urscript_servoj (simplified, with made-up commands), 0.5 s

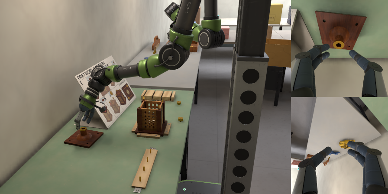R joints 46 -14 129 -47 -89 -85, 272 -558 1103, 25 -43 -87, 78 62 -9, 40, tips 0 -29 146, 12 28 147, -12 28 147. L joints -8 9 68 -46 -64 -66, 591 224 866, 37 -5 -93, 14 99 0, 50, tips 0 34 146, 12 -33 147, -12 -33 147. Torso joints 810. Base. Camera 43 1246 1441, 22 -90 -38, -97 -23 -3
right: servoj([0.8011, -0.2400, 2.2522, -0.8184, -1.5517, -1.4888])
right: rq_move(174)
right: set_thumb([0.000, -0.029, 0.146])
right: set_index([0.012, 0.028, 0.147])
right: set_middle([-0.012, 0.028, 0.147])
left: servoj([-0.1309, 0.1593, 1.1829, -0.7961, -1.1136, -1.1536])
left: rq_move(154)
left: set_thumb([0.000, 0.034, 0.146])
left: set_index([0.012, -0.033, 0.147])
left: set_middle([-0.012, -0.033, 0.147])
set_torso([0.810])
set_base([0.000, 0.000, 0.0000])

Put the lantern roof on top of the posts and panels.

right: set_index([0.012, 0.029, 0.146])
left: servoj([-0.1327, 0.2039, 1.0120, -0.8473, -1.0289, -1.0469])
set_base([0.000, 0.000, -0.0001])
